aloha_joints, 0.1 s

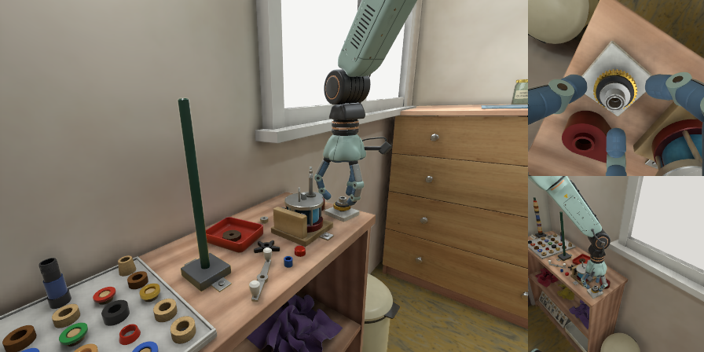R joints 39 30 105 11 37 -115, 356 -306 54, 0 0 -100, 38 93 0, 54, tips 0 -35 146, 30 18 146, -30 18 146. Torso joints 194. Base. Camera 302 323 289, 37 -89 -28, -93 -37 -5
[0.673, 0.522, 1.831, 0.189, 0.652, -2.000, 0.38, 0.000, -0.035, 0.146, 0.030, 0.018, 0.146, -0.030, 0.018, 0.146, 0.194, 0.000, 0.000, 0.000]

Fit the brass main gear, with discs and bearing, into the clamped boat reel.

[0.672, 0.552, 1.835, 0.197, 0.620, -2.010, 0.38, 0.000, -0.034, 0.146, 0.030, 0.018, 0.146, -0.030, 0.018, 0.146, 0.194, 0.000, 0.000, 0.000]
